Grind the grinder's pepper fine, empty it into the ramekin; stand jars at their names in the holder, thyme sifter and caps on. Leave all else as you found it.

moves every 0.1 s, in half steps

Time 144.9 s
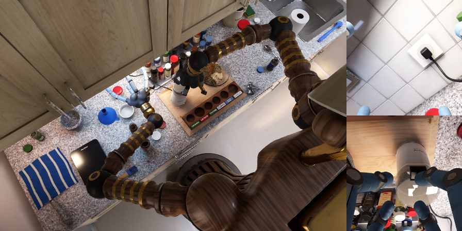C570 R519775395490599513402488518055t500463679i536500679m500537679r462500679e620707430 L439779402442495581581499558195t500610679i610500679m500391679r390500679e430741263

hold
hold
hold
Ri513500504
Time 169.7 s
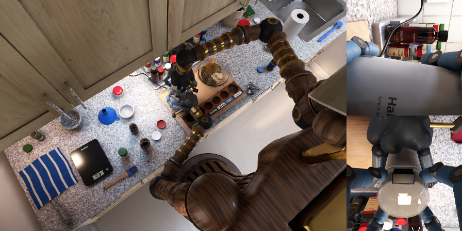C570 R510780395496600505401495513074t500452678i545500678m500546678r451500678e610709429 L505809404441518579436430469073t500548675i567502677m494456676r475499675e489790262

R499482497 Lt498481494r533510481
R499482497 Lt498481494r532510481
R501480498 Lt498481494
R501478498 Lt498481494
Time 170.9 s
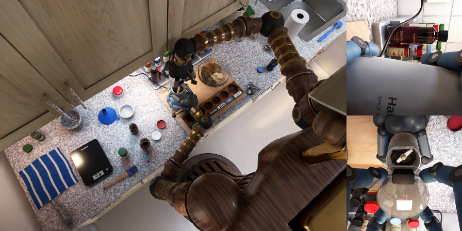C570 R507766399494600508401493512074t500452678i545500678m500546678r451500678e608700430 L505809404441518579436430469073t500548675i566502677m494456676r475499675e489790262

Lt498481494
Lt498481494
Lt498481494
Lt498481494
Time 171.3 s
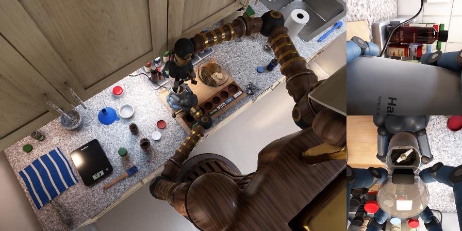C570 R507766399494599508401493512074t500452678i545500678m500546678r451500678e608700430 L505809404441518579436430469073t500548675i567502677m494456676r475499675e489790262

Lt498481494
Lt498481494
Lt498481494
Lt498481494
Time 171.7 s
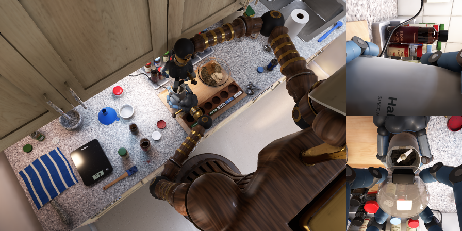C570 R507766399494600508401493512074t500452678i545500678m500546678r451500678e608700430 L505809404441518579436430469073t500548675i567502677m494456676r475499675e489790262

Lt498481494
Lt498481494
Lt498481494
Lt498481494
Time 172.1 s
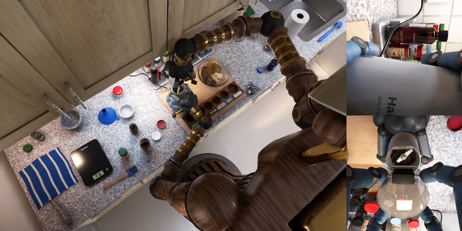C570 R507766399494600508401493512074t500452678i545500678m500546678r451500678e608700430 L505809404441518579436430469073t500548675i567502677m494456676r475499675e489790262

Lt498481494
Lt498481494
Lt498481494r531509483
Lt498481494
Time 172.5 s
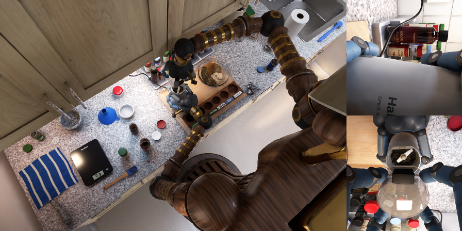C570 R507766399494600508401493512074t500452678i545500678m500546678r451500678e608700430 L505809404441518579436430469073t500548675i567502677m494456676r475499675e489790262

Lt498481494r532510482
Lt498481494m512538481
Lt498481494
Lt498481494
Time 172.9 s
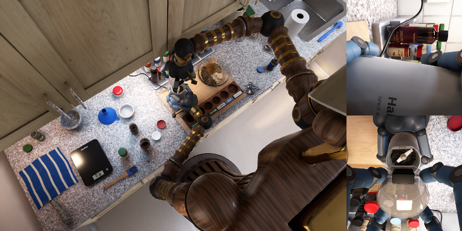C570 R507766399494600508401493512074t500452678i545500678m500546678r451500678e608700430 L505809404441518579436430469073t500548675i567502677m494456676r475499675e489790262

Lt498481494i475483495
Lt498481494
Lt498481494
Lt498481494m512539481
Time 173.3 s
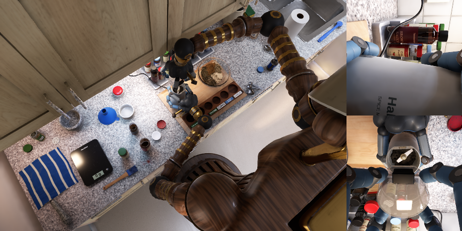C570 R507766399494600508401493512074t500452678i545500678m500546678r451500678e608700430 L505809404441518579436430469073t500548675i567502677m494456676r475499675e489790262

Rt500532486m498456477r545498478 Lt498481494
Lt498481494
Lt498481494m512538481
Lt498481494
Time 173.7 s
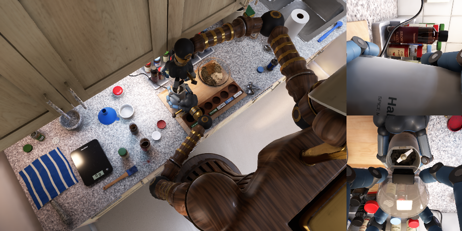C570 R507766399494600508401493512074t500452678i545500678m499546678r451500678e608700430 L505809404441518579436430469073t500548675i567502677m494456676r475499675e489790262

Lt498481494
Lt498481494
Lt498481494r531510483
Lt498481494
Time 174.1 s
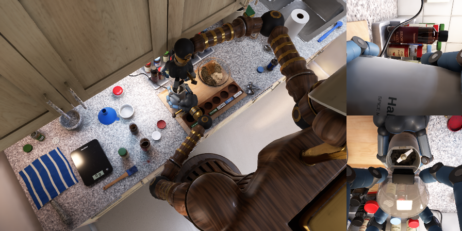C570 R507766399494600508401493512074t500452678i545500678m499546678r451500678e608700430 L505809404441518579436430469073t500548675i567502677m494456676r475499675e489790262

Lt498481494
Lt498481494r532510482
Lt498481494
Lt498481494
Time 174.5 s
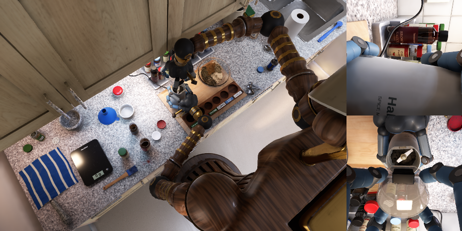C570 R507766399494600508401493512074t500452678i545500678m499546678r451500678e608700430 L505809404441518579436430469073t500548675i567502677m494456676r475499675e489790262

Lt498481494
Ri457499478m499456477r545499478 Lt498481494r531510483
Lt498481494i474483495
Lt498481494
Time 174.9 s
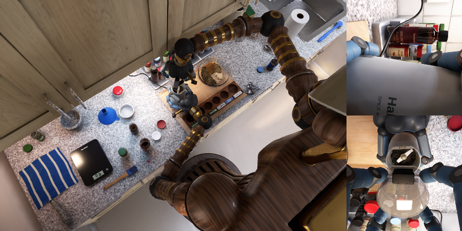C570 R507766399494600508401493512074t500452678i545500678m499546678r451500678e608700430 L505809404441518579436430469073t500548675i567502677m494456676r474499675e489790262

Lt498481494r532510482
Lt498481494
Lt498481494
Lt498481494r531510483
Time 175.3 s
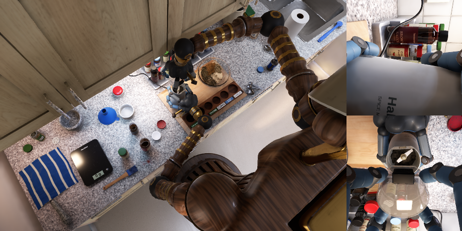C570 R507766399494600508401493512074t500452678i545500678m499546678r451500678e608700430 L505809404441518579436430469073t500548675i567502677m494456676r475499675e489790262

Lt498481494
Lt498481494
Lt498481494
Lt498481494
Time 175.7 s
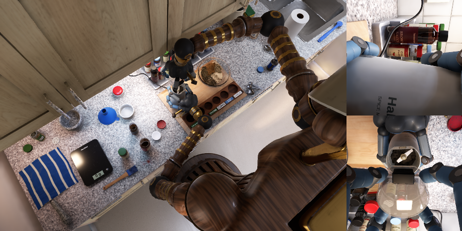C570 R507766399494600508401493512074t500452678i545500678m499546678r451500678e608700430 L505809404441518579436430469073t500548675i566502677m494456676r474499675e489790262

Lt498481494
Lt498481494
Lt498481494
Lt498481494
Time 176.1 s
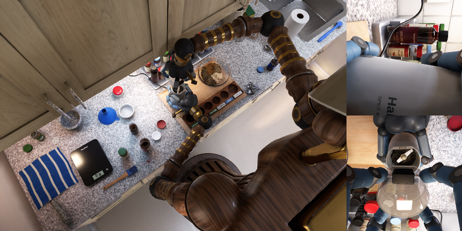C570 R507766399494600508401493512074t500452678i545500678m499546678r451500678e608700430 L505809404441518579436430469073t500548675i566502677m494456676r474499675e489790262

Ri457498478r545500478 Lt498481494
Lt498481494
Lt498481494
Lt498481494
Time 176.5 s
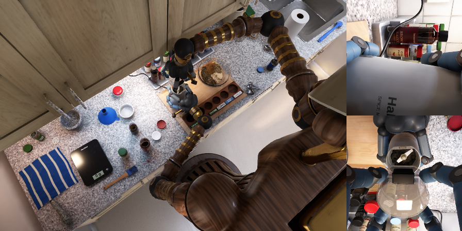C570 R507766399494600508401493512074t500452678i545500678m500546678r451500678e608700430 L505809404441518579436430469073t500548675i566502677m494456676r475499675e489790262

Lt498481494
Lt498481494
Lt498481494
Lt498481494
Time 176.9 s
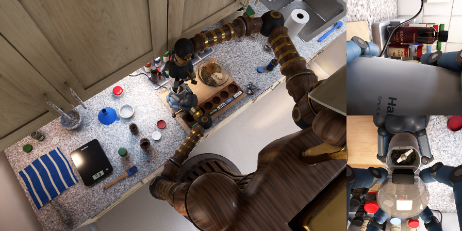C570 R507766399494600508401493512074t500452678i545500678m500546678r451500678e608700430 L505809404441518579436430469073t500548675i567502677m494456676r475499675e489790262

Lt498481494i474484495
Lt498481494
Lt498481494m513538481
Lt498481494
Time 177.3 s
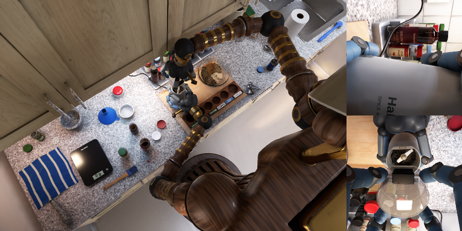C570 R507766399494600508401493512074t500452678i545500678m500546678r451500678e608700430 L505809404441518579436430469073t500548675i567502677m494456676r475499675e489790262

Lt498481494
Lt498481494
Lt498481494
Lt498481494
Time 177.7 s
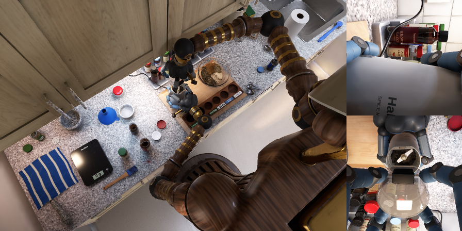C570 R507766399494600508401493512074t500452678i545500678m500546678r451500678e608700430 L505809404441518579436430469073t500548675i567502677m494456676r475499675e489790262

Lt498481494
Lt498481494
Lt498481494
Lt498481494
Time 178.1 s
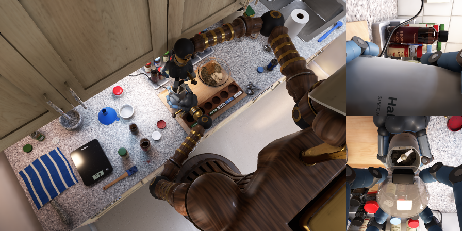C570 R507766399494600508401493512074t500452678i545500678m500546678r451500678e608700430 L505809404441518579436430469073t500548675i567502677m494456676r475499675e489790262

Lt498481494
Lt498480494
Lt498480494
Lt498481493
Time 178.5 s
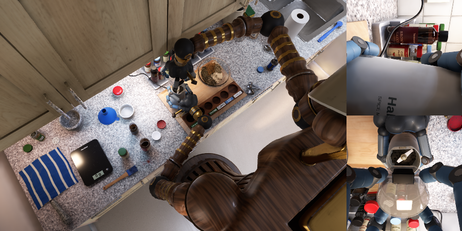C570 R507766399494600508401493512074t500452678i545500678m500546678r451500678e608700430 L505809404441518579436430469073t500548675i567502677m494456676r475499675e489790262

Lt498481493
Lt498481494
Lt498481494
Lt498481494r532510482
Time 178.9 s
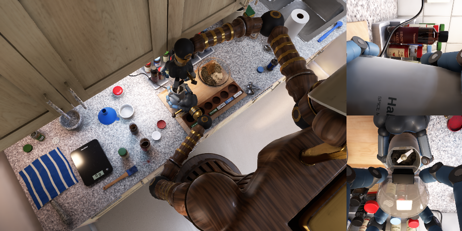C570 R507766399494600508401493512074t500452678i545500678m500546678r451500678e608700430 L505809404442518579436430469073t500548675i567502677m494456676r475499675e488790262

Lt498481494r532510483
Lt498481494r531510483
Lt498481494r530510484
Lt498481494
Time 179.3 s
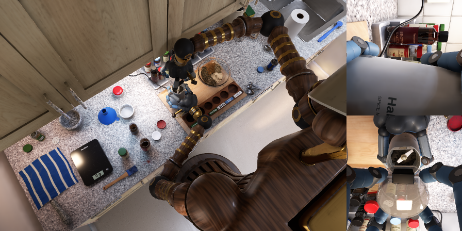C570 R507766399494600508401493512074t500452678i545500678m500546678r451500678e608700430 L505809404442518579436430469073t500548675i567502677m494456676r475499675e488790262

Lt498481494r531510483
Lt498481494
Lt498481494
Lt498481494
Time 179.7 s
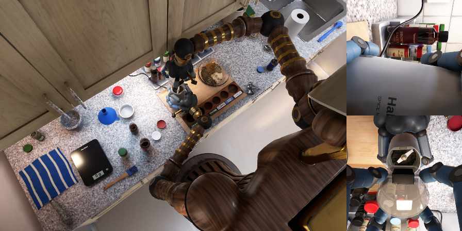C570 R507766399494600508401493512074t500452678i545500678m500546678r451500678e608700430 L505809404442518579436430469073t500548675i567502677m494456676r475499675e488790262

Lt498481494
Lt498481494
Lt498481494m514538481
Lt498481494
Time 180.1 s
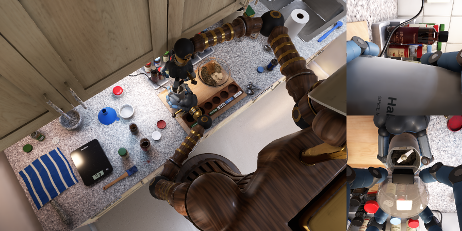C570 R507766399494600508401493512074t500452678i545500678m500546678r451500678e608700430 L505809404442518579436430469073t500548675i567502677m494456676r475499675e488790262

Lt498481494
Lt498481494m514538482
Lt498481494
Lt498481494
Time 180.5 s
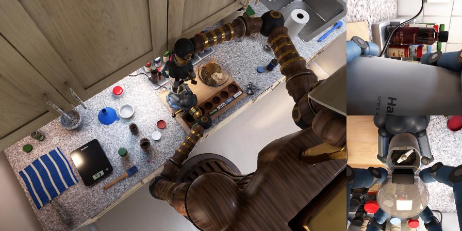C570 R507766399494600508401493512074t500452678i545500678m500546678r451500678e608700430 L505809404442518579436430469073t500548675i567502677m494456676r475499675e488790262

Lt498481494
Lt498481494
Lt498481494
Ri457498477r545498478 Lt498481494
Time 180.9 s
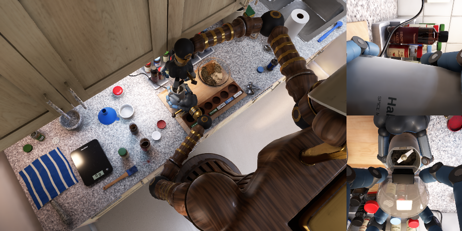C570 R507766399494600508401493512074t500452678i545500678m500546678r451500678e608700430 L505809404442519579436430469073t500548675i567502677m494456676r475499675e488790262

Lt498481494
Lt498481494
Lt498481494
Lt498481494
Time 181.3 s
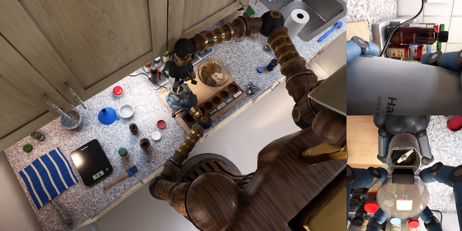C570 R507766399494600508401493512074t500452678i545500678m500546678r451500678e608700430 L505809404442519579436430469072t500548675i567502677m494456676r475499675e488790262

Lt498481494
Lt498481494
Lt498481494
Lt498481494
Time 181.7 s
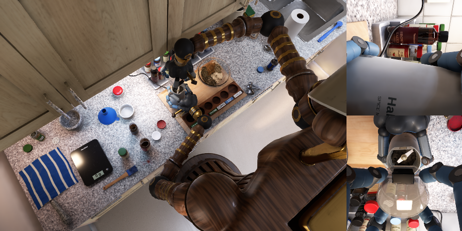C570 R507766399494600508401493512074t500452678i545500678m500546678r451500678e608700430 L505809404442519579436430469072t500548675i567502677m494456676r475499675e488790262

R503500497501500503500 Lt498481494
R510502502503500503500 L504500495t498481494
R521506511506500502500 L504496495t498481494
R539512525508500506500 L504490495t498481494
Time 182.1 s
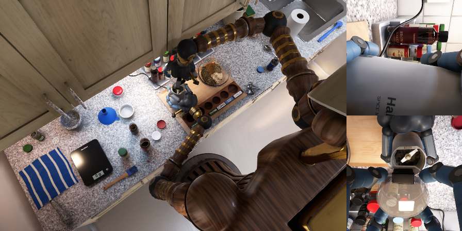C570 R510768401492599511401491512074t500452678i545500678m500546678r451500678e611700430 L505809404442518579435430469072t500548675i567502677m495456676r475499675e488790262

R557518535510500507500 L504486495t498481494r530510484
R572520546511500509500e591508500 L503478497t498481494
R578522553511502509500e602508496 L502476496t498481494r529511484
R580520556508506508500e604508490 L495476496t498482494
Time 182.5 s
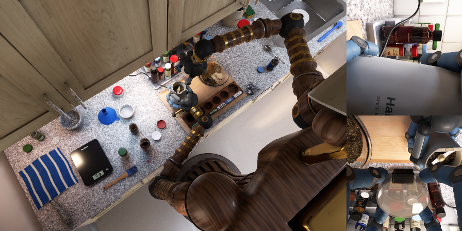C570 R525773413486597519402483512074t500452678i545500678m500546678r451500678e631703430 L505805404442517579436430468072t500547675i567502677m495456676r475498675e488790262

R578520557504508506500 L490480493502500496500t498482494
R574518556503510503500 L479484493501500494500t498482494
R572516555503510503500 L469490491501500492500t498482494
R572514557500512504500e585506473 L463492489502500490500t498482494
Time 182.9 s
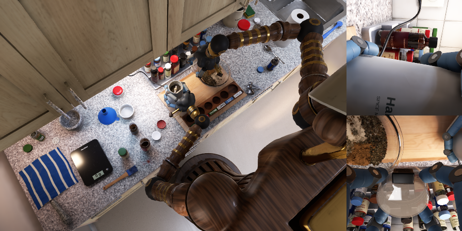C570 R539776424484596522404480518074t500452678i545500678m500546678r451500678e653705426 L501803403442518580434433467072t500547675i567502677m495456676r475498675e484788260

R573514557498514504500e584504471 L460492487501500487500t498482494
R577514559498514504500e581506467 L459492489502498486500t498482494m512538481
R576514561498514504500e576508465 L459494489504498484500t498482494
R576514561498514504500e570506464 L461494490505500483500t498482494
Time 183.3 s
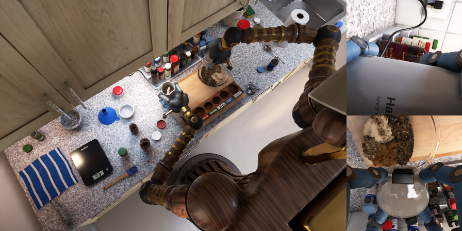C570 R558780440483596522407477529074t500452678i545500678m500546678r451500678e672707419 L492802401444521580427442464072t500547675i567502677m495456676r475498675e477786256

R574516560498516504500e563510464 L459492489505500478500t498482494
R573522559500516504500e557514463 L461494490507498475500t498482494m512539481
R570524560500514504500 L460494492509498473500t498482495r530511484
R570526560498514504500 L463496491510498472500t498482494
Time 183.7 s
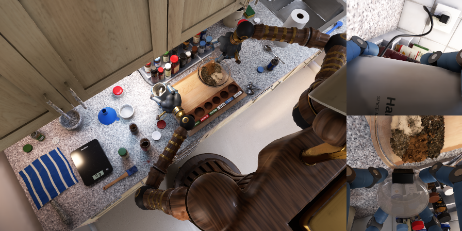C570 R572785452482596522411474538074t500452678i545500678m500546678r451500678e685709410 L484802400448525582419457461072t500547675i567502677m495456676r475498675e473784250

R567530561498514504500 L463496491508496471500t498482494r529511484
R561536561499514502500e522516479 L463498491508496471500t498481494
R557542559498512499500e510514487 L463498491509496473500t498482494
R548548560496512498500e497516497 L460498492508496475500t498482494
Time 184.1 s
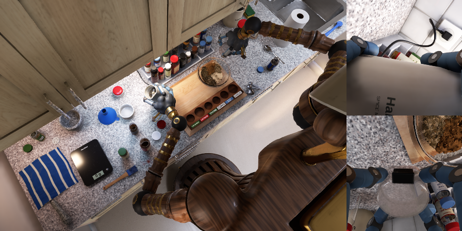C570 R587794468483596522417474549074t500452678i545500678m500546678r451500678e691713405 L475802399452530582412480456072t500548675i567502677m495456676r475499675e471782244

R540554560495512496500e481518509 L458498491508496475500t498482494
R529560560491510492500e459518526 L459500489508496477500t498482495
R521564559488510488500e441516536 L459498489507496479500t498482494m512539480
R509568551487510486500e425516544 L458498491507496479500t498482494
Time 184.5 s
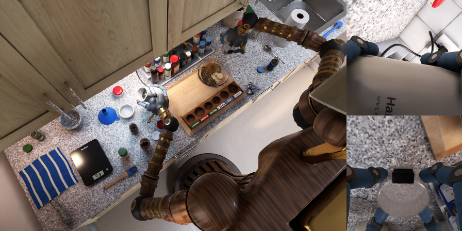C570 R593809481490599514419484557074t500452678i545500678m500546678r451500678e684716409 L466802398455532583412498453072t500548675i567502677m495456676r475499675e469781239

R501566544487508484500 L458498491509496478500t498481494
R498556530488506486500 L465498491509496480500t498482494r530511483
R497544516493504491500 L469496491506496481500t498482494
R498530506498502495500 L480496491504498486500t498482494r529511484
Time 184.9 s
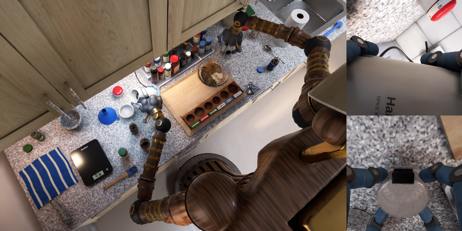C570 R593820487498600506421495561074t500452678i545500678m500546678r451500678e670721415 L460803397457533584414512451072t500548675i567502677m495456676r476499675e469781235

R500520500 L488496493503500493500t498482494
R500510496 L494496493502500496500t498481494i473483495
R500504496 Lt498481494r530511484
L499496497499498497500t498482494
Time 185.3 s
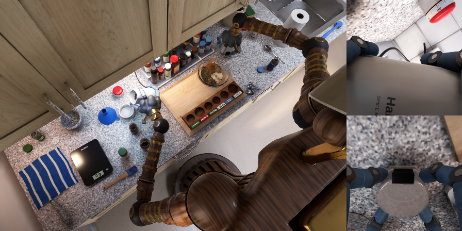C570 R593824487499600506421496561074t500452678i545500678m500546678r451500678e668722416 L458803396458533585414516451072t500548675i567502677m495456676r476499675e468780234

Rt500524491i469498486m500468486r534499486 Lt498482494r529511484
Rt500507498i490500497m500490497r510500497 L502498496t498482494
Rt500499500i501500500m500501500r499500500 Lt498481494
Rt500499500i501500500r499500500 Lt498481494r530511483
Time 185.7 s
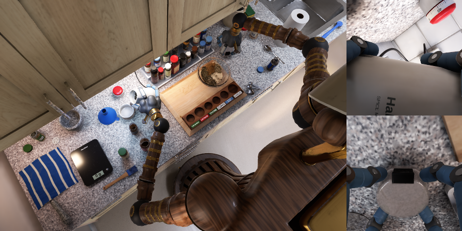C570 R593824488499600506421496561078t500450679i547500678m500548678r449500679e668722416 L458803397458533584414516451072t500548675i567502677m495456676r475499675e469780234

Rt500499500i501500500m500501500r499500500 Lt498482494
Rt500498500i501500500m500501500r499500500 Lt498482494r529511484
Rt500494500i508500500m500507500r494500500 Lt498482494m511539480
Rt500488500i515500500m500515500r488500500 Lt498481494
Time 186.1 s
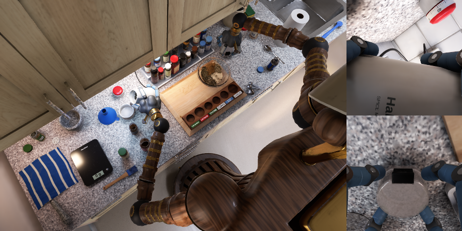C570 R593824488499600506421496561088t500445679i552500678m500552678r445500679e668722416 L458803397458533584414516451072t500548675i567502677m495456676r476499675e469780234

Rt500491500i512500500m500512500r491500500 Lt498481494
Rt500496500m500507500 Lt498482494
Rr499500500 Lt498482494
Lt498482494
Lt498481494
Lt498481494
Lt498482494
Lt498482494
Lt498482494
Lt498481494
Lt498481494
Lt498482494
R499496497 Lt498482494
Lt498482494
Lt498481494
